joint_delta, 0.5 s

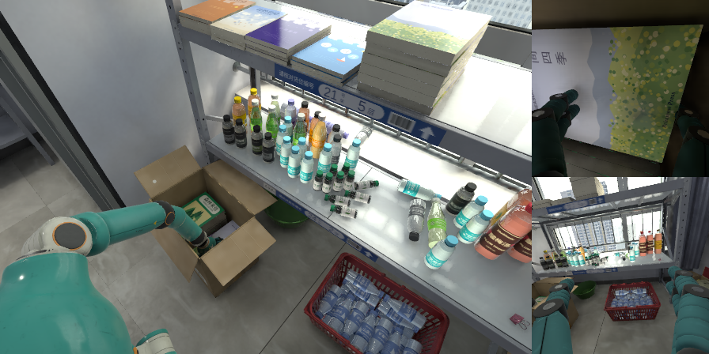R joints -12 15 56 138 120 -51 31, 331 -387 768, 91 41 -7, 40 -91 -8, 126, tips 0 -75 146, 12 74 147, -12 74 147. L joints 77 43 -136 41 62 2 92, 451 445 201, 22 7 -97, -95 -19 -23, 126, tips 0 78 142, 12 -66 147, -12 -66 147. Torso joints 230. Base. Camera 352 -263 1477, 33 58 -74, 86 -51 -2

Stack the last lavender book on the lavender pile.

R500498502498504497496500 L429580782568358397402483t500457507i500500500m500500500 B500500499
